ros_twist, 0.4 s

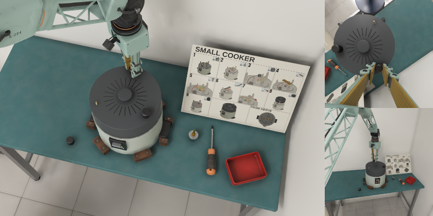R 828 -414 1015, 1 0 -100, 69 72 0, 28. Base. Camera 167 -679 2141, 43 10 -90, 24 -97 0

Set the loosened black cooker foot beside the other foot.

twist: {linear: {x: 0.000, y: 0.000, z: 0.008}, angular: {x: 0.01, y: 0.00, z: 0.01}}
gripper: {position: 0.000}
cmd_vel: {linear: {x: 0.000, y: 0.000}, angular: {z: 0.000}}
